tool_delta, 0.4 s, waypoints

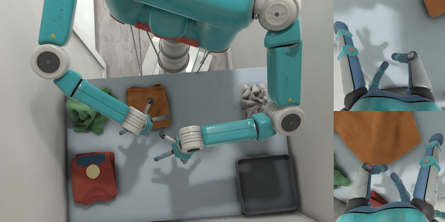R -87 1050 82, 7 100 1, 33 -1 -94, 13, tips 0 -14 120, 93 0 112, 0 12 119, -94 0 110. L 49 1036 -23, -12 97 -21, -31 17 94, 13, tips 0 15 120, 94 0 111, 0 -11 119, -92 0 112. Base. Camera 1932, 0 99 13, 100 0 0

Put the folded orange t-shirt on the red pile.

R464488507499502498515t500493503i504500497m500509504r498500498 L508562509486495498514t500505503i503500497m500491504r496500496 B501500501
